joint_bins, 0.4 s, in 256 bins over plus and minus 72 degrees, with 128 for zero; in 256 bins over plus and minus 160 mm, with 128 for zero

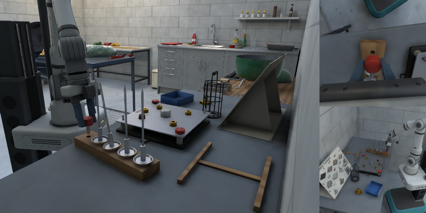R joints 56 -3 135 7 40 -36, 268 -278 73, 14 -6 -99, 43 90 0, 36. Torso joints 377. Base. Camera 565 -950 356, -9 94 -31, 99 10 1

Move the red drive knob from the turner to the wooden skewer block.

128 129 129 128 126 128 61 128 128 128 128
